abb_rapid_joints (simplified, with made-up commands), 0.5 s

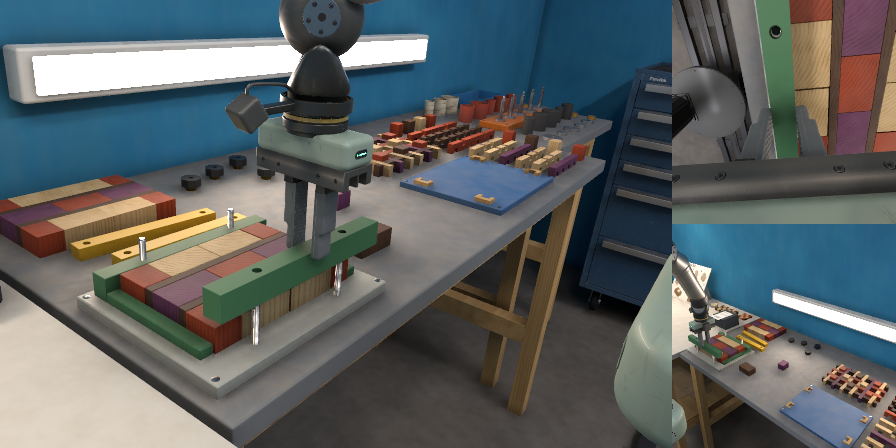R joints -24 29 10 112 -7 40 -51, 440 254 104, 0 0 -100, 100 0 0, 23. Torso joints 514. Base. Camera 100 683 351, 54 -75 -38, -79 -60 7
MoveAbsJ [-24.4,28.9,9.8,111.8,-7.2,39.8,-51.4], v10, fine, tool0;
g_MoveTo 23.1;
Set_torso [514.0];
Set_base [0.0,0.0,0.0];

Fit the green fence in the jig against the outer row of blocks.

MoveAbsJ [-25.0,32.6,9.1,112.4,-8.3,35.5,-50.6], v80, fine, tool0;
g_MoveTo 0.4;
